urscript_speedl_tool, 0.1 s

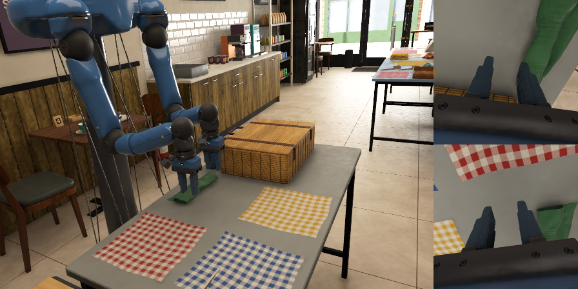R -137 539 1036, 0 100 0, -87 0 50, 36. L -53 539 1225, 1 100 -1, -87 1 50, 37. Base. Camera 1451, -3 34 94, 100 7 0

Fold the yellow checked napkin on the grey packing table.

speedl(in_tool([0.000, 0.000, 0.000, 0.00, 0.00, 0.00]), a=5) # right
rq_move(158) # right
speedl(in_tool([0.000, 0.000, 0.000, 0.00, 0.00, 0.00]), a=5) # left
rq_move(154) # left
set_base([0.098, -0.087, 0.00])
